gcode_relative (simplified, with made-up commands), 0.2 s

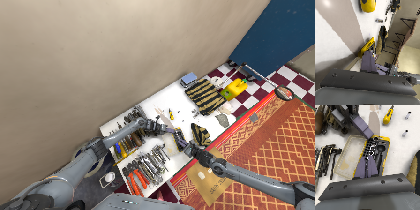R 315 -156 50, 43 57 -70, 79 -61 -1, 10. L 390 -84 35, 2 -88 -48, 1 -48 88, 0. Base. Camera 220 8 882, 41 6 -91, 14 -99 0

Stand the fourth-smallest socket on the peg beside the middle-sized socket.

T1 G91 G1 X0.1 Y-0.4 Z-1.6 A-0.4 B0.1 C0.0 S0.3
T2 G91 G1 X0.0 Y0.0 Z0.0 A0.0 B0.0 C0.0 S0.2
